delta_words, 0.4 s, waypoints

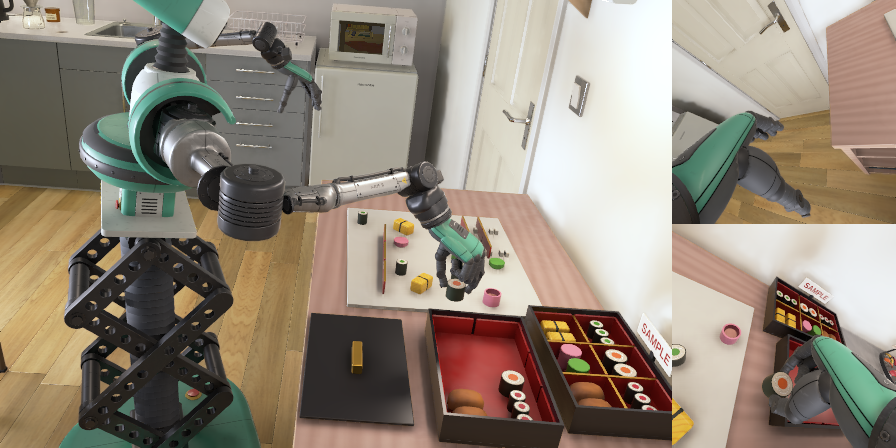R 271 596 1025, -1 100 0, 93 1 -36, 19, tips 15 23 124, 15 69 125, 7 44 68, -10 41 61, -21 40 55. L -70 478 1762, 0 100 0, -88 0 -48, 96, tips 15 12 123, 21 -106 124, 4 -106 125, -13 -107 122, -28 -104 102. Base. Camera 689, 3 43 90, 100 -7 0

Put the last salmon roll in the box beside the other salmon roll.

R right 67 up 1 near 154 cw 24 close 15t500504499i500496499m500500501r500500501l500500500 L right 0 B500500500
